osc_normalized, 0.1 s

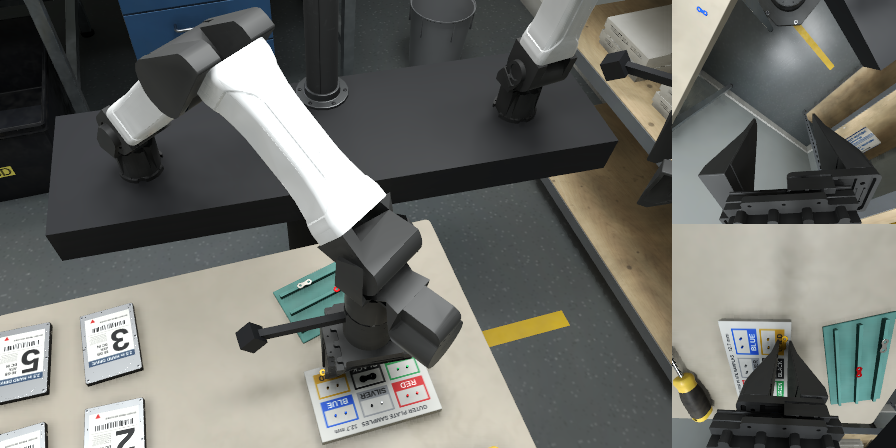R 420 -89 24, 2 -2 -100, -100 3 -2, 13. L 340 320 198, 2 1 -100, -78 62 -1, 75. Camera 713 -149 726, -58 13 -80, 22 98 1

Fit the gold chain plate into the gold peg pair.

[-0.002, 0.000, 0.000, 0.000, 0.000, 0.000, 1.00, 0.000, 0.000, 0.000, 0.000, 0.000, 0.000, -1.00]
